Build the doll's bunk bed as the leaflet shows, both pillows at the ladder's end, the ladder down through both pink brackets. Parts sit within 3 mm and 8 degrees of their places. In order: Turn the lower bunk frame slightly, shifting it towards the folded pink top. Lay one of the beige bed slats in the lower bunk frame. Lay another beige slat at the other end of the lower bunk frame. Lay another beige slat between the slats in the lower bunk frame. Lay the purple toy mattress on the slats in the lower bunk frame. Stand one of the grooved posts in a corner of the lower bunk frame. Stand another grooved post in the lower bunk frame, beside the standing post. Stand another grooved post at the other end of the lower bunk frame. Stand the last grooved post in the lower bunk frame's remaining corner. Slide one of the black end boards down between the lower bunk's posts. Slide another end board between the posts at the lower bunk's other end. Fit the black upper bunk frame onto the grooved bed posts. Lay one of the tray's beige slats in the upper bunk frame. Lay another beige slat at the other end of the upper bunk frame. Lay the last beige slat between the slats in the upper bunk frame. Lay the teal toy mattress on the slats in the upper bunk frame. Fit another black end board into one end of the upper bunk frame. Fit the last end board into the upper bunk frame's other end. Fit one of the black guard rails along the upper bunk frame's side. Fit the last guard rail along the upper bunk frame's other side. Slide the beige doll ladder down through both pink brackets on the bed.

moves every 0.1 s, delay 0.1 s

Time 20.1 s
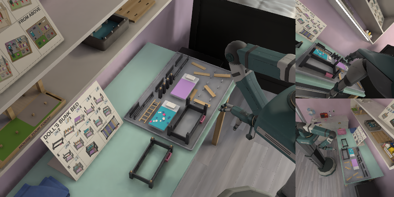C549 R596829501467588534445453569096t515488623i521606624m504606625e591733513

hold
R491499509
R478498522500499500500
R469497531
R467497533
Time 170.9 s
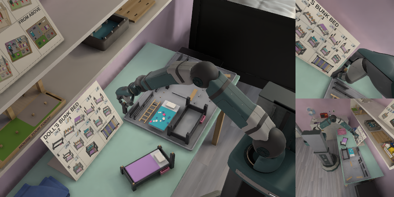C549 R464822515500600500420500560005t515531624i516558625m507545563e545715459

B555500493
B550500492
B544500492
B538500494
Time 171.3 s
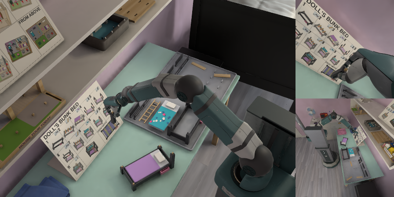C549 R451822501500600500421500562005t515531624i516558625m507545563e532715443

B531500495
B524500496
B517500497
B510500498
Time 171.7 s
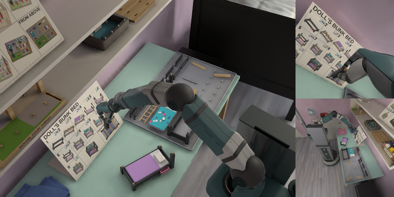C549 R445822495500600500422500563005t515531624i516558625m507545563e525715436

Rt502515496i502487496
hold
hold
hold
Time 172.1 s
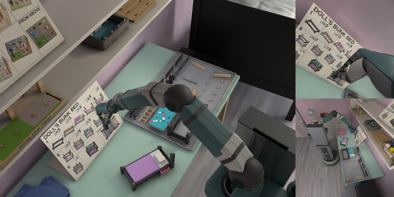C549 R445822495500600500422500563005t516533624i516560625m507545563e524715435

hold
R521505498500502500500
R542510496500504500500
R551511494500505500500
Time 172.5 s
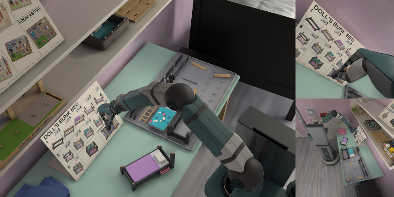C549 R454824493500600500424500565004t516533624i516560626m507545563e527712435

R551512494500505500500
R549513494500505500500
R550513495500506499500
R551513495500506499500
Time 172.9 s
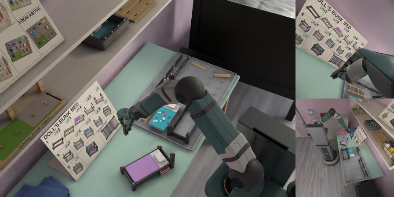C549 R475829490499600501430499571004t516533624i516560626m507545563e534705436

R550513495500506499500
R550513495500507499500
R550512496500508500500
R550512496500508500500
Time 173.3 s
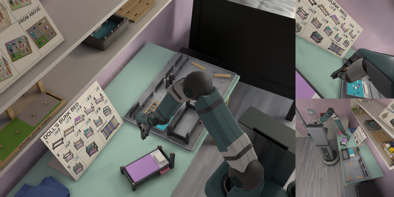C549 R496835488499600501437499578004t516533624i516560626m507545563e541702438

R547515496500507499500
R534521497500505499500
R519525499499503499500
R508517501
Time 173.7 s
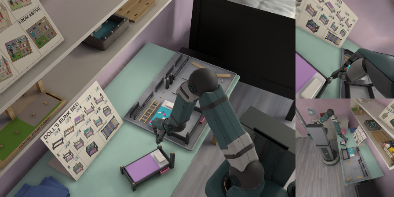C549 R511843486500600500444500583004t516533624i516560626m507545563e544706444

R503506501
hold
hold
R501502499502500501500
